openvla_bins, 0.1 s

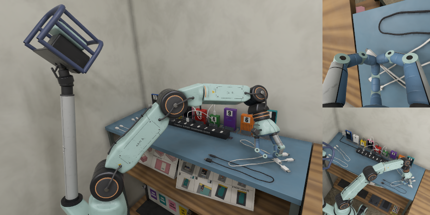R 435 194 718, 22 96 -18, -14 22 97, 2, tips 0 -8 131, 9 3 133, -9 3 133. Base. Camera 527, -11 -93 -34

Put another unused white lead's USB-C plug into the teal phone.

128 115 130 140 135 120 0 128 128 128 128 128 128 128 128 128 128 128 128
